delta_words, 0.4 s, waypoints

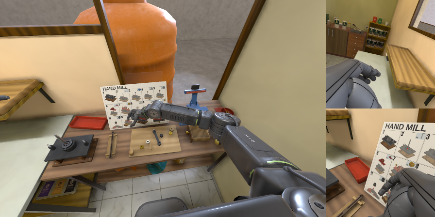R -189 501 376, -57 74 -36, -53 1 85, 26, tips 13 12 104, 13 65 105, 6 36 62, -8 34 55, -18 33 50. L -466 187 198, -36 56 74, 90 0 44, 81, tips 13 10 103, 18 -89 104, 3 -89 105, -11 -90 102, -24 -88 86. Base. Head -9 46. Camera 668, 0 72 70, 100 0 0

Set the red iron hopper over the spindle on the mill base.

R right 116 down 12 away 26 tipnear 1 cw 16 tipright 4 close 26t501512498i502488497m499500499r500500499l500500500 L right 1 tipaway 0 B500500500
